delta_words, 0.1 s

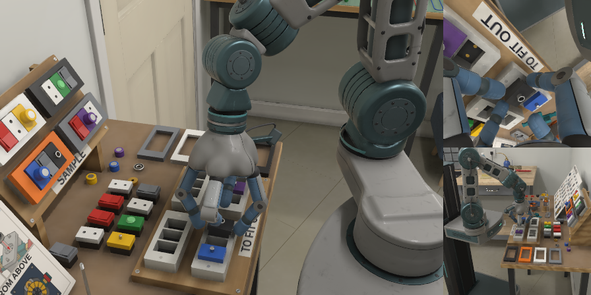R -2 543 552, -6 96 -28, -21 -28 -93, 48, tips 0 -33 129, 33 0 158, 0 34 127, -32 0 158. Base. Camera 1453, 0 58 81, 100 0 0

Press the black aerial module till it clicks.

R right 1 up 21 tipaway 1 open 1t500500500i500500500m500499500r500500500 B500500500
